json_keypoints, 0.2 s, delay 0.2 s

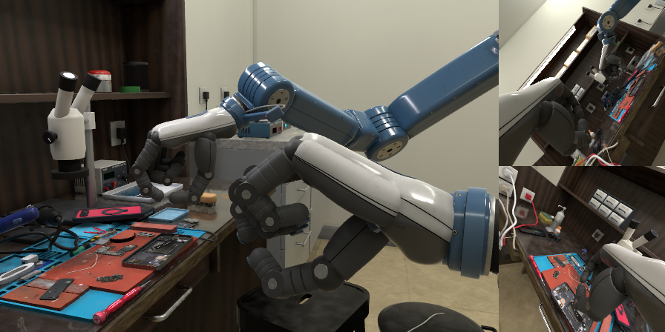R 801 234 111, 25 17 -95, 81 51 30, 0, tips 25 52 154, 26 81 156, 9 62 105, -14 57 93, -30 55 84. L 570 492 149, 82 6 -57, -54 39 -74, 0, tips 25 -51 153, 26 -81 155, 9 -61 104, -14 -57 92, -30 -56 83. Camera 441 861 307, 30 -94 -18, -95 -31 0
{"right": {"points": [770.7, 213.5, 225.3, 792.6, 229.0, 107.9, 808.7, 239.1, 114.0], "thumb": [24.7, 51.7, 153.9], "index": [26.1, 80.7, 155.7], "middle": [8.8, 61.9, 105.0], "ring": [-14.1, 57.0, 93.5], "little": [-30.3, 55.2, 84.4]}, "left": {"points": [471.6, 484.7, 217.5, 564.5, 495.7, 141.7, 575.3, 487.9, 156.5], "thumb": [24.9, -50.8, 153.4], "index": [25.9, -81.1, 155.1], "middle": [8.9, -61.4, 103.9], "ring": [-14.0, -57.0, 92.2], "little": [-30.4, -56.1, 83.4]}}

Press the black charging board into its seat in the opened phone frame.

{"right": {"points": [814.1, 294.0, 185.5, 816.9, 298.3, 65.2, 834.3, 309.3, 67.7], "thumb": [24.7, 50.4, 154.3], "index": [25.8, 82.9, 156.2], "middle": [8.9, 62.1, 105.9], "ring": [-14.3, 57.5, 93.9], "little": [-30.1, 55.6, 85.1]}, "left": {"points": [490.2, 477.7, 201.2, 586.1, 508.4, 134.8, 597.8, 494.1, 149.3], "thumb": [24.5, -49.2, 154.7], "index": [24.8, -84.6, 156.6], "middle": [8.8, -61.6, 105.2], "ring": [-14.0, -57.1, 93.4], "little": [-30.2, -56.0, 84.6]}}
